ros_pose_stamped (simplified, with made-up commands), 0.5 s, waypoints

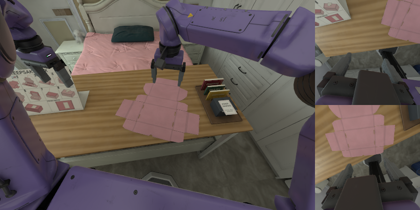R 486 41 364, 0 0 -100, 0 -100 0, 94. L 383 461 385, -9 3 -100, -5 -100 -3, 94. Base. Head 10 53. Camera 122 13 681, 59 11 -80, 18 -98 0
right_pose: {position: {x: 0.4862, y: 0.0410, z: 0.3639}, orientation: {x: -1.000, y: 0.001, z: -0.001, w: 0.000}}
right_gripper: {position: 0.0940}
left_pose: {position: {x: 0.3826, y: 0.4612, z: 0.3849}, orientation: {x: -0.998, y: 0.027, z: 0.046, w: 0.015}}
left_gripper: {position: 0.0940}
base: {forward: 0.0000, left: 0.0000, turn_left: 0.000}
head: {pan: 0.183, tilt: 0.932}

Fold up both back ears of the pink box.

right_pose: {position: {x: 0.4878, y: 0.0412, z: 0.3634}, orientation: {x: -1.000, y: 0.001, z: 0.000, w: 0.000}}
left_pose: {position: {x: 0.5089, y: 0.3829, z: 0.2549}, orientation: {x: -0.977, y: 0.146, z: 0.142, w: 0.060}}
base: {forward: 0.0000, left: 0.0000, turn_left: -0.001}
head: {pan: 0.185, tilt: 0.932}
